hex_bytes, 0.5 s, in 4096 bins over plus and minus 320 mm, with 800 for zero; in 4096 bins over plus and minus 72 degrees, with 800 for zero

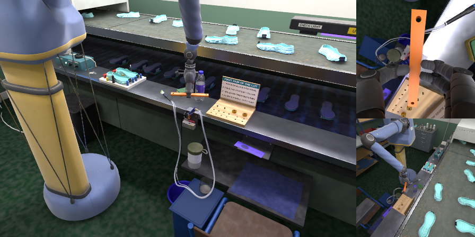R 74 693 1317, 0 100 0, 9 0 100, 21, tips 0 -24 158, 15 20 160, -15 20 160. Base. Camera 1562, 0 55 83, 100 -1 0

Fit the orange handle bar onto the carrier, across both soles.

AFE9DB7D77FE8006A1F46800800800800800800800800800800800800
